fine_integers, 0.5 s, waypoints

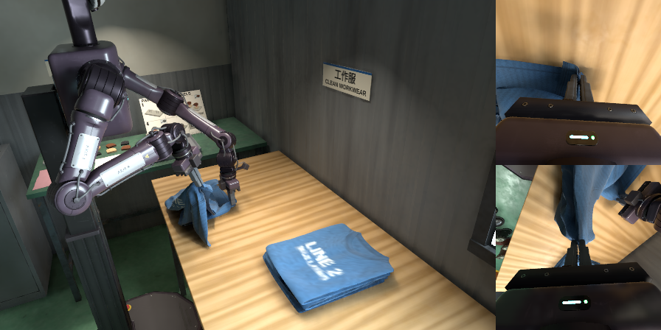R 311 -159 256, 30 0 -95, 71 67 23, 3. L 478 6 35, 4 0 -100, 7 -100 0, 5. Base. Camera 98 -1240 842, 31 84 -44, 92 -38 -6
31076,-15902,25599,11651,26103,1832,335,47780,583,3520,31387,1169,563,544,0,0,0

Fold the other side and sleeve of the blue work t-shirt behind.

36456,-17094,29357,10486,24675,2605,125,48776,1033,5726,31345,1558,1305,323,-10,37,3
